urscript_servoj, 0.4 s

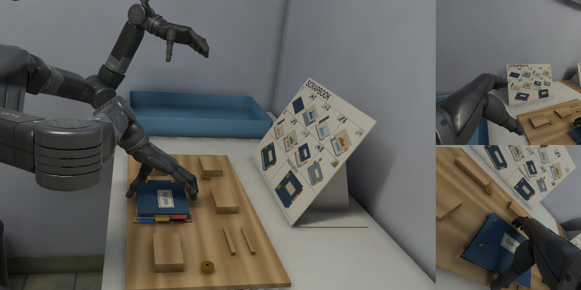R joints 106 44 -99 129 51 -85 87, 466 -142 27, 2 -9 -100, 100 0 2, 96, tips 16 -27 115, 21 121 114, 4 121 116, -13 121 112, -28 117 92. L joints 65 42 3 101 76 -88 39, 548 282 292, 21 -72 -66, -96 -3 -28, 96, tips 15 12 123, 21 -106 124, 4 -106 125, -13 -107 122, -28 -104 102. Torso joints 182. Base. Camera 405 -1064 521, 18 92 -36, 98 -16 10
servoj([1.8414, 0.7706, -1.7348, 2.2468, 0.8950, -1.4847, 1.5122]) # right
rq_move(0) # right
set_thumb([0.016, -0.027, 0.115]) # right
set_index([0.021, 0.121, 0.114]) # right
set_middle([0.004, 0.121, 0.116]) # right
set_ring([-0.013, 0.121, 0.112]) # right
set_little([-0.028, 0.117, 0.092]) # right
servoj([1.1326, 0.7403, 0.0474, 1.7624, 1.3299, -1.5288, 0.6746]) # left
rq_move(0) # left
set_thumb([0.015, 0.012, 0.123]) # left
set_index([0.021, -0.106, 0.124]) # left
set_middle([0.004, -0.106, 0.125]) # left
set_ring([-0.013, -0.107, 0.122]) # left
set_little([-0.028, -0.104, 0.102]) # left
set_torso([0.182])
set_base([0.000, 0.000, 0.0000])

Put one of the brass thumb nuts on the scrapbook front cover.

servoj([1.8585, 0.7880, -1.7066, 2.2455, 0.9399, -1.4744, 1.4929]) # right
set_thumb([0.015, -0.028, 0.114]) # right
set_middle([0.004, 0.122, 0.116]) # right
set_ring([-0.012, 0.121, 0.112]) # right
set_little([-0.028, 0.118, 0.091]) # right
set_base([0.000, 0.000, -0.0001])
